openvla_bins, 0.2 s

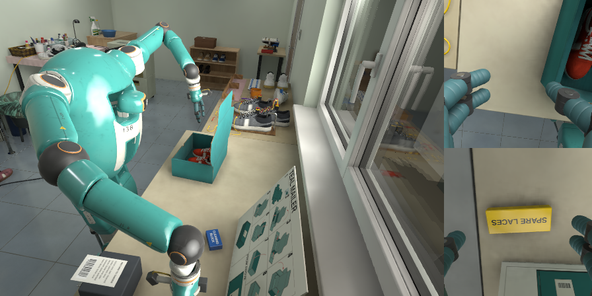R -85 385 630, -7 86 50, 7 -49 87, 112, tips 0 -66 146, 12 64 147, -12 64 147. L -114 -161 1400, 14 87 48, -7 49 -87, 58, tips 0 38 145, 12 -37 146, -12 -38 146. Base. Camera 1476, 6 -87 -49

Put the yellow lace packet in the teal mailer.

128 150 141 128 128 128 227 128 128 128 128 128 128 128 128 128 128 128 128 128 128 128 118 128 128 128 128 128 128 128 128 128 128 128 128
